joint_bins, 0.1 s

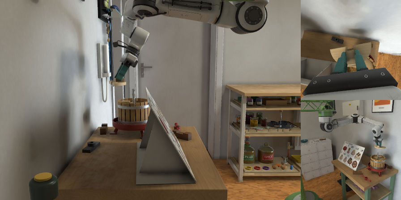R joints -5 101 106 87 -72 -82 75, 845 -274 299, 47 18 -86, 34 -94 -1, 27. Torso joints 478. Base. Camera 671 1057 410, 2 -99 -17, -100 -1 -1

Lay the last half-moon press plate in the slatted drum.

131 130 128 138 129 131 130 1 128 128 128 128
